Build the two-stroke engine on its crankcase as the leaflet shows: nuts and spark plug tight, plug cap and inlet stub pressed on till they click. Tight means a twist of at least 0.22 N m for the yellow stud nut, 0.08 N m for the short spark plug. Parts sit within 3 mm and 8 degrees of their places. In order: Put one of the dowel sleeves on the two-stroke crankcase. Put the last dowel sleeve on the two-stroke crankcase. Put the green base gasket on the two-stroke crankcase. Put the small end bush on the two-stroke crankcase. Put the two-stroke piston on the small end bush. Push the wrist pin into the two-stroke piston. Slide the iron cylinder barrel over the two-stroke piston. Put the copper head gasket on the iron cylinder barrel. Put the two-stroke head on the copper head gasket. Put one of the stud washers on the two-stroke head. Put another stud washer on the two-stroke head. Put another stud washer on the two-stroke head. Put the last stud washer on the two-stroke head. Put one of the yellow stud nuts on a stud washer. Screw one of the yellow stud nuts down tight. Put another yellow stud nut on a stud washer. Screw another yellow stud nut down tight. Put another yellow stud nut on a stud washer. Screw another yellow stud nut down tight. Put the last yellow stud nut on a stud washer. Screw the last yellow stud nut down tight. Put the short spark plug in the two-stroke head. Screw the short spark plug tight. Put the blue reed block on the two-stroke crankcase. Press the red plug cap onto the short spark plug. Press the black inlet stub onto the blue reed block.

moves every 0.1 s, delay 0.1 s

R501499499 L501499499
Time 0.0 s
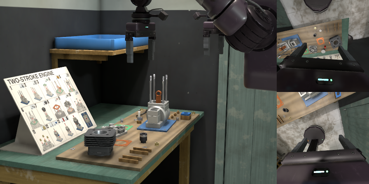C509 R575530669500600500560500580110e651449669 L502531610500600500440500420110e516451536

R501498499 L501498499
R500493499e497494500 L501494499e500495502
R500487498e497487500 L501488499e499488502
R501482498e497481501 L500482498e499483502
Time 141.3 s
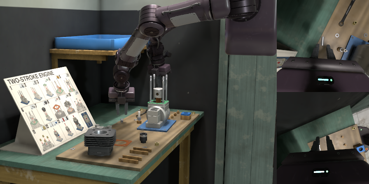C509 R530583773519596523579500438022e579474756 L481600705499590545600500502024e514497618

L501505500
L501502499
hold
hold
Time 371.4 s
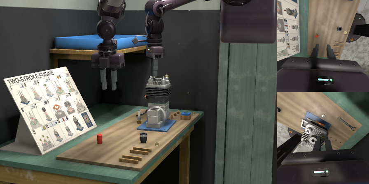C509 R517557706500600500474500597013e580460733 L473558623503599510596500471026e496457552

hold
hold
hold
hold
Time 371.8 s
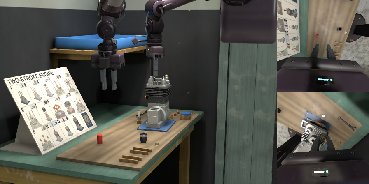C509 R517557706500600500475500597023e580460733 L473558623503599510596500471026e496457552

hold
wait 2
R502491500500499500500
R504484501500498500500
R507486504500495501500
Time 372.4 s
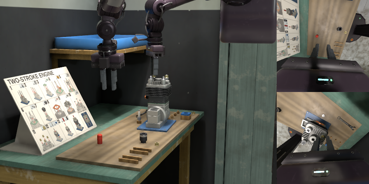C509 R517555706500600500474500597021e580460733 L473558623503599510596500471026e496457552

R512492509500492500500
R517498514500488500500e514496504
R521504517500483500500
R526513522500478500500
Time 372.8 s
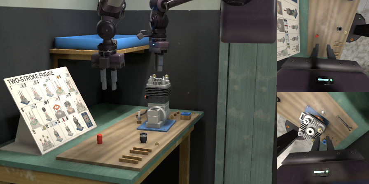C509 R522552710500600500462500593021e587458735 L473558623503599510596500471026e496457552

R531523525500474500503
R533530528500470500500
R535534530501468500500
R535535530501467500500e529520504
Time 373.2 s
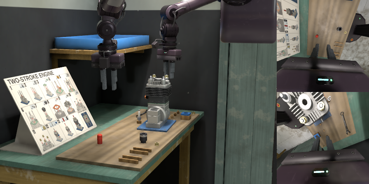C509 R536564723500600500425501566022e600462738 L473558623503599510596500471026e496457552

R535534529500467500500e528521502
R536534530500467500500e526516499 Le500501502
R535533530500467501500e521510498
R534532529501468501500e515507498
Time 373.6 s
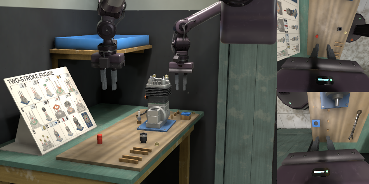C509 R552580737500600499402501522024e613470739 L473558623503599510596500471026e496457552

R532531527501470500503e509507498
R528527523500474500500
R522522518500479501500
R514520511501486501500
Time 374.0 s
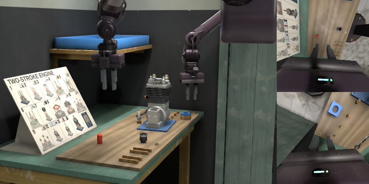C509 R565593749500600499402500479027e619473738 L473558623503599510596500471026e496457552

R507518504501493500500
R503514500
R501509499
R500504499e498506499
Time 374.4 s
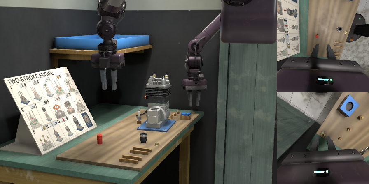C509 R568601751500600500405500470027e617475738 L473558623503599510596500471026e496457552

R501501499
R502500499
hold
hold
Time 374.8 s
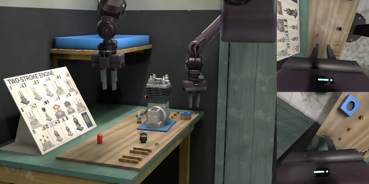C509 R568602752500600500405500470027e617477738 L473558623503599510596500471026e496456552

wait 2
R501504498500492500500
R501509498500484500500
R500512498500486500500
R500513499500491500500
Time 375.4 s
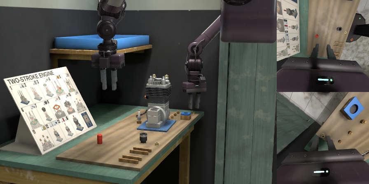C509 R568604751500600500409500458027e615477738 L473558623503599510596500471026e496456552

R500511499
R501507499
hold
hold
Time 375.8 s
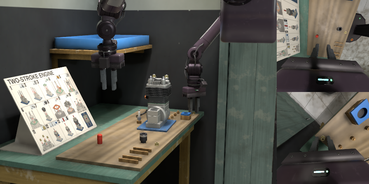C509 R568610751500600500413500451027e612480738 L473558623503599510596500471026e496456552

R501499499500500500473
hold
hold
hold
